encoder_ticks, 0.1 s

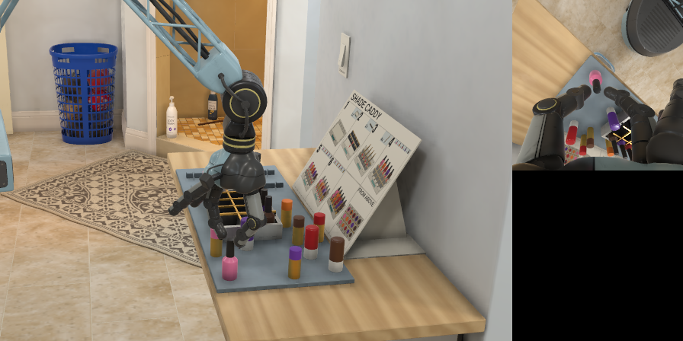R joints 62 38 34 108 -26 46 -136, 558 -360 109, -4 6 -100, -52 85 7, 22, tips 0 -24 176, 30 125 157, 0 21 178, -30 124 157. Torso joints 547. Camera 105 -1649 738, 34 88 -34, 94 -35 4
2756,2483,2430,3276,1751,2569,501,22,0,-24,176,30,125,157,0,21,178,-30,124,157,547

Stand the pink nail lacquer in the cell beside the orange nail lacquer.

2750,2492,2423,3279,1742,2555,508,12,0,-19,176,30,125,157,0,17,178,-30,124,157,547
